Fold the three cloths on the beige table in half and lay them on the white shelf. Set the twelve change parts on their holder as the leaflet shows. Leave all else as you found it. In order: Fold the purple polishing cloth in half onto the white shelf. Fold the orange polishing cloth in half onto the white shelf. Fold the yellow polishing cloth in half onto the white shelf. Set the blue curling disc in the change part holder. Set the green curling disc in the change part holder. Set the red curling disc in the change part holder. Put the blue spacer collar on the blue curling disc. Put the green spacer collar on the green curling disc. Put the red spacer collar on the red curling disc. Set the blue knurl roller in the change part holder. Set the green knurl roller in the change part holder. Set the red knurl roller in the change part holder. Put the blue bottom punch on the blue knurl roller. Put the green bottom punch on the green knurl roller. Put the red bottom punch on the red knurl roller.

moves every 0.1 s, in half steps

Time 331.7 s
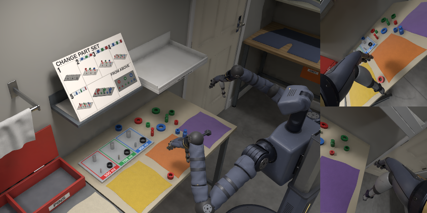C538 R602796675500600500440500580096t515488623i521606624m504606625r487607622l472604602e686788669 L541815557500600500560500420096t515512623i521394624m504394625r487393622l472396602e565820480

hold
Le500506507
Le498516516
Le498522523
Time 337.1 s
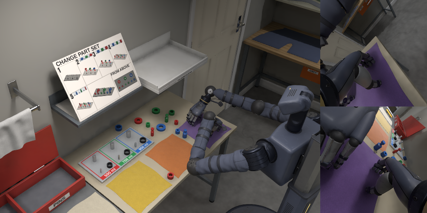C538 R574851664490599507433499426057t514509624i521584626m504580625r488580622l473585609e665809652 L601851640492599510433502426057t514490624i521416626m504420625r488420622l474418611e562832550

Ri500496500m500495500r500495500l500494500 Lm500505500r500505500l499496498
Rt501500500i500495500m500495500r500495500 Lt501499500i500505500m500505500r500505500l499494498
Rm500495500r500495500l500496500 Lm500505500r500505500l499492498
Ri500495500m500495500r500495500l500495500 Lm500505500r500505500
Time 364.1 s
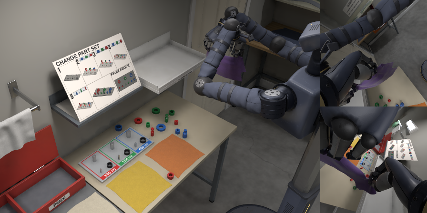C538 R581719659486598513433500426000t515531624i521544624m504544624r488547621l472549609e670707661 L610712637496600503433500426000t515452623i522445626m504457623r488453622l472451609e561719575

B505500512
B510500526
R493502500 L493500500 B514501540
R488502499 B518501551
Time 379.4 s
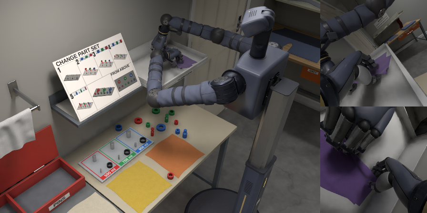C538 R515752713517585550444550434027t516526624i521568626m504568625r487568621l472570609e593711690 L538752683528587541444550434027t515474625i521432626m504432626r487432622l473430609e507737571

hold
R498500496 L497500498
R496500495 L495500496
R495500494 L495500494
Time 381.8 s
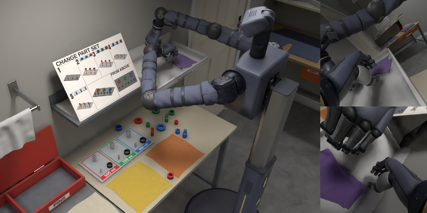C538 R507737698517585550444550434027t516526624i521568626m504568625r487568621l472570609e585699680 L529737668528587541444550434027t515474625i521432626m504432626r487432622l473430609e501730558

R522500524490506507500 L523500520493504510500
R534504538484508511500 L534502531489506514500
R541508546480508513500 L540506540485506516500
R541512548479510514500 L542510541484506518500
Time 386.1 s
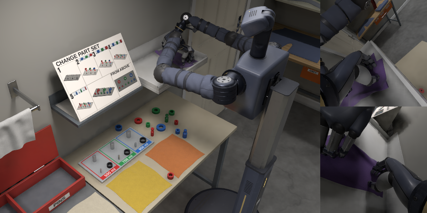C538 R529756722492600505424498435026t515527624i521568626m504568625r487568621l472570609e618723705 L552755690496600509424503435027t514474625i521433625m504432626r487432622l473430609e514718597

R500500503500494500500 L507502508500494500500i500499500
R502500501500496500500t500499500 L505500506t501500500
hold
Rt500499500
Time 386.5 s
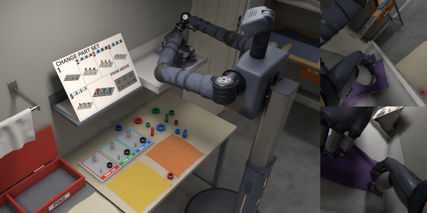C538 R529755722492600505427498432027t515526624i521568626m504568625r487568621l472570609e617722705 L553755691496600508426503433027t515474625i521432625m504432626r487432622l473430609e515717597

hold
hold
R500494500t500499500 L500496500
R499486502 L501490498
R500478500 L502488497
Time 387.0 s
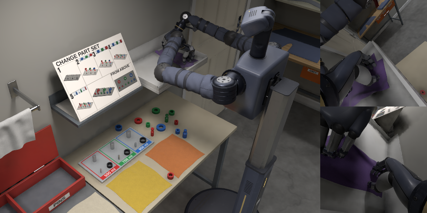C538 R529754723492600505426498432028t515525624i521568626m504568625r487568621l472570609e617721705 L553755691496600508426503433027t515474625i521432625m504432626r487432622l473430609e514717598

R501474498t500501500 L505490496502500501500
R502474497502500501500 L509494494505500504500
R504474495504500501500 L510498493506502502500
R505474494504500501500 L513500492506502502500
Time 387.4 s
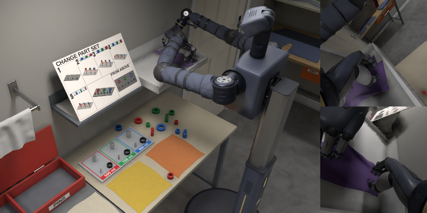C538 R529749722492599507426498432027t515526624i521568626m504568625r487568621l472570609e617719706 L555753690495599511426504433027t515474625i521432625m504432626r487432622l473430609e513717596

R504476491504500501500 L516500492505502504500e493494492
R504480491 L513500492505502504500
R504486495 L512500494
R502492497
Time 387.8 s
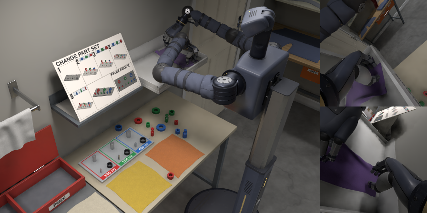C538 R530744721491599509426500432027t515526624i521568626m504568625r487568621l472570609e619719707 L557753689493599515425504434027t515474625i521432625m504432626r487432622l473430609e512716595

hold
hold
hold
L502504497
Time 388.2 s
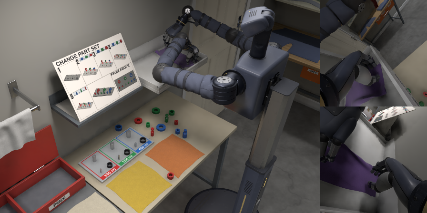C538 R530744721491599508426499432027t515526624i521568626m504568625r487568621l472570609e619719707 L558753689493599515425504434027t515474625i521432625m504432626r487432622l473430609e512716595

L502510494
R500500500 L501512496
L501510498
L500506500
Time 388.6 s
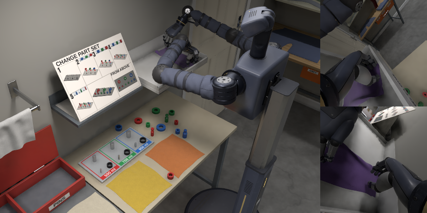C538 R530744721491599508426499432027t515526624i521568626m504568625r487568621l472570609e619719707 L558756688493599515425504434027t515474625i521432625m504432626r487432622l473430609e512717595

L500504500
hold
L500504500
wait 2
L500502500t500494500i500505500m500505500r500506500l500505500
hold
Li500505500m500506500r500506500l500505500
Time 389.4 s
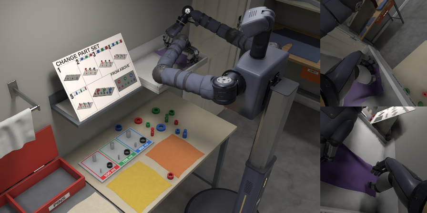C538 R530744721491599508426499432027t515526624i521568626m504568625r487568621l472570609e619719707 L558756688493599514425504434018t514469624i521436625m504437626r487437622l472434609e512717595

L500500500t501495500i500505500m500506500r500506500l500504500
Lt501495500i500505500m500506500r500506500l500504500
Lt501495500i500505500m500506500r500506500l500504500
Lt500495500i500506500m500506500r500506500l500504500
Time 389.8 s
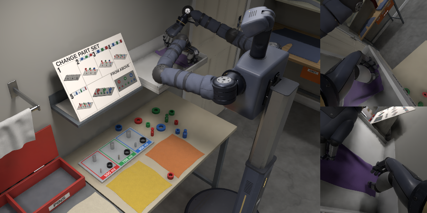C538 R530744721491599508426499432027t515526624i521568626m504568625r487568621l472570609e619718707 L558755688493599515425504434007t515465625i521442626m504443626r487444622l472439609e512717595

Lt500494500i500506500m500506500r500506500l500504500
Lt500494500i500506500m500506500r500506499l500504500
Lt500494499i500506499m500506499r500506499l500504500
Lt500492499i500507498m500506499l500504500
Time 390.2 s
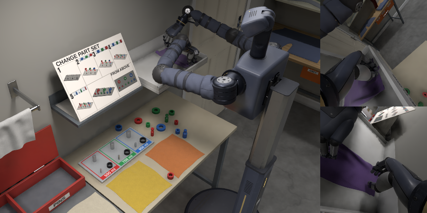C538 R530744721491599508426499432027t515526624i521568626m504568625r487568621l472570609e619718707 L558755688493599515425504434000t515461625i521448626m504450626r487452621l472444609e512717595

Ll500505500
Lt501489496i499506498m500503498l501506500
Lt504473488i498514494m501508495
Lt506460478i497521490m501512493
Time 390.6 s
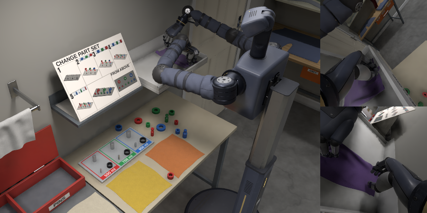C538 R530744721491599508426499432027t515526624i521568626m504568625r487568621l472570609e619718707 L558755688493599515425504434000t514460625i522450625m505451625r487453621l473451609e512717595

Lt507457475i497523489m501513493l500501500
hold
L500504500t507464478i497520489
Lt508463478i497521489
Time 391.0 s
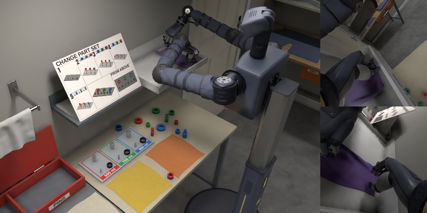C538 R530744721491599508426499432027t515526624i521568626m504568625r487568621l472570609e619718707 L558755688493599515425504434000t512452622i521454624m504449627r487453621l472451609e512717595

Lt508463478
Lt508467480
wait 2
L500496500
L500490500
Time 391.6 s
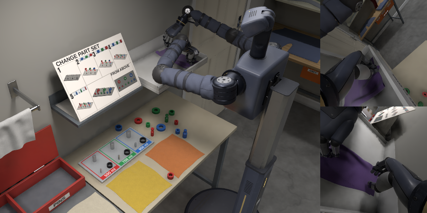C538 R530744721491599508426499432027t515526624i521568626m504568625r487568621l472570609e619718707 L558755688493599515425504434000t512451622i521454624m504449627r487453621l472451609e512717595

L499486502
L499484502
L499482502
L499480502
